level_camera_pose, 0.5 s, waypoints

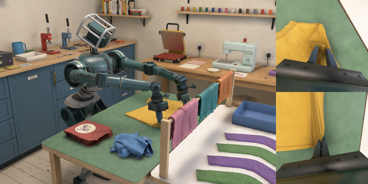R 132 716 1520, 15 98 -9, 83 -17 -53, 2. L 323 728 1735, 24 97 2, 10 -1 -99, 26. Base. Camera 1534, 0 33 94, 100 0 0
R533679630515598491583483447002 L581682684524597502510499401026 B500500500

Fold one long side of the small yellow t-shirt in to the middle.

R533679630516598491583482447001 L581683684524597502510499401026
